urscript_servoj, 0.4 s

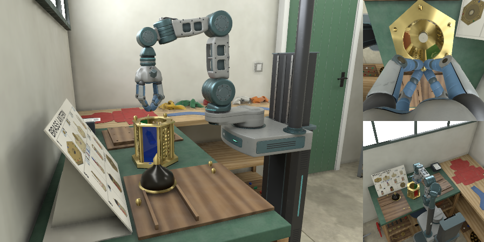R joints -6 7 -5 113 -1 73 45, 518 20 208, -1 1 -100, 72 -69 -1, 9, tips 0 -14 155, 14 0 156, 0 14 157, -14 0 156. Torso joints 585. Base. Camera 693 1013 394, -28 -93 -24, -96 30 -1
servoj([-0.1096, 0.1142, -0.0943, 1.9707, -0.0257, 1.2724, 0.7878])
rq_move(241)
set_thumb([0.000, -0.014, 0.155])
set_index([0.014, 0.000, 0.156])
set_middle([0.000, 0.014, 0.157])
set_ring([-0.014, 0.000, 0.156])
set_torso([0.585])
set_base([0.000, 0.000, 0.0000])

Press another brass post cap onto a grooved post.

servoj([-0.0687, 0.1196, -0.0719, 1.9875, -0.0084, 1.2306, 0.7259])
rq_move(255)
set_thumb([0.000, -0.004, 0.150])
set_index([-0.007, 0.000, 0.144])
set_middle([0.000, -0.007, 0.144])
set_ring([0.007, 0.000, 0.143])
set_base([0.000, 0.000, 0.0002])
